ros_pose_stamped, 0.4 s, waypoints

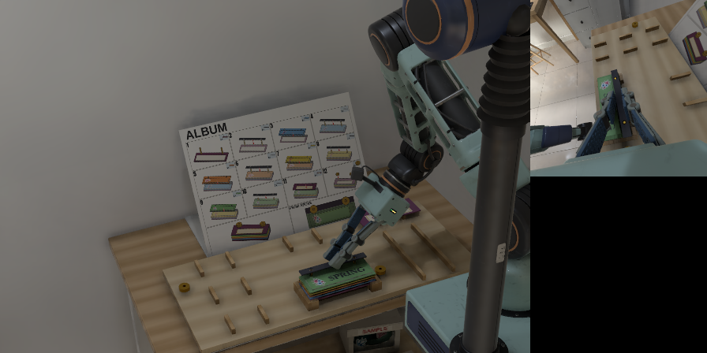R 415 149 91, -1 69 -72, 100 1 0, 15. Base. Camera -927 765 1214, 80 -28 -53, -36 -93 -5
pose: {position: {x: 0.4147, y: 0.1492, z: 0.0911}, orientation: {x: -0.653, y: -0.660, z: -0.261, w: 0.265}}
gripper: {position: 0.0147}
base: {forward: 0.0000, left: 0.0000, turn_left: 0.000}

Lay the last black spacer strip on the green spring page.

pose: {position: {x: 0.4144, y: 0.1492, z: 0.0847}, orientation: {x: -0.653, y: -0.660, z: -0.260, w: 0.264}}
gripper: {position: 0.0000}
base: {forward: -0.0002, left: -0.0001, turn_left: 0.000}
